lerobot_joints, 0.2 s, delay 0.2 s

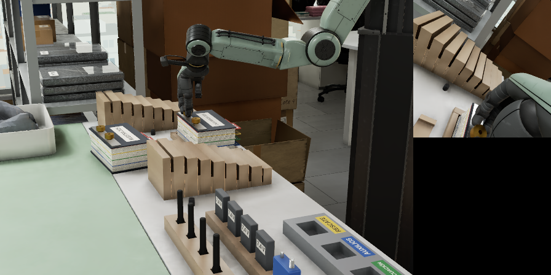R joints 56 23 77 -37 -96 81, 300 -537 110, 0 0 -100, -79 -62 0, 15, tips 20 38 148, 31 72 150, 8 73 150, -13 51 68. Torso joints 756. Base. Camera 1785 358 583, -83 -46 -31, -48 87 -1
{"j1.pos": 55.6, "j2.pos": 23.4, "j3.pos": 77.4, "j4.pos": -37.2, "j5.pos": -96.1, "j6.pos": 80.6, "grip.pos": 13, "thumb_x.pos": 19.6, "thumb_y.pos": 38.2, "thumb_z.pos": 148.2, "index_x.pos": 31.1, "index_y.pos": 72.4, "index_z.pos": 150.0, "middle_x.pos": 7.5, "middle_y.pos": 72.8, "middle_z.pos": 150.1, "ring_x.pos": -13.4, "ring_y.pos": 51.3, "ring_z.pos": 67.7, "t1.pos": 755.9, "forward.pos": 0.0, "left.pos": 0.0, "turn_left.pos": 0.0}

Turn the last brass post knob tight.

{"j1.pos": 56.3, "j2.pos": 36.6, "j3.pos": 55.3, "j4.pos": -33.2, "j5.pos": -109.4, "j6.pos": 114.6, "grip.pos": 0, "thumb_x.pos": 20.7, "thumb_y.pos": 49.1, "thumb_z.pos": 145.2, "index_x.pos": 29.7, "index_y.pos": 66.2, "index_z.pos": 147.9, "middle_x.pos": 7.4, "middle_y.pos": 66.8, "middle_z.pos": 147.9, "ring_x.pos": -13.4, "ring_y.pos": 50.5, "ring_z.pos": 68.4, "t1.pos": 755.9, "forward.pos": 0.3, "left.pos": 0.0, "turn_left.pos": 0.0}
